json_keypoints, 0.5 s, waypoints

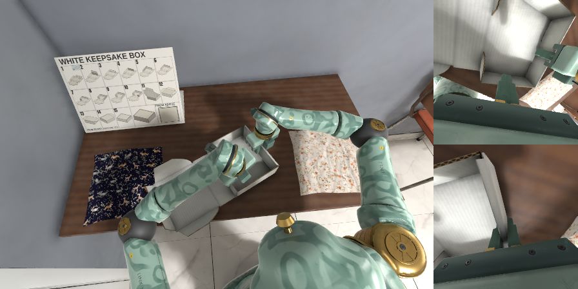R 561 -222 24, 0 0 -100, 7 -100 0, 9. L 480 -94 105, 7 -32 -94, 15 -93 33, 0. Base. Camera 270 90 764, 45 -21 -87, -46 -89 -2
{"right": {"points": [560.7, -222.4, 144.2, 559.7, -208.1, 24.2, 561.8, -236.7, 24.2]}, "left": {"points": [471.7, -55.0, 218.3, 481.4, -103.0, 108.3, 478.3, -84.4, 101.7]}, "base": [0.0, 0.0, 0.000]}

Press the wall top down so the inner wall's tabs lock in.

{"right": {"points": [561.5, -223.5, 135.1, 559.6, -210.2, 15.1, 561.5, -236.9, 15.1]}, "left": {"points": [462.9, -96.0, 215.3, 479.6, -155.2, 111.8, 475.2, -137.8, 103.1]}, "base": [-0.1, 0.0, 0.000]}
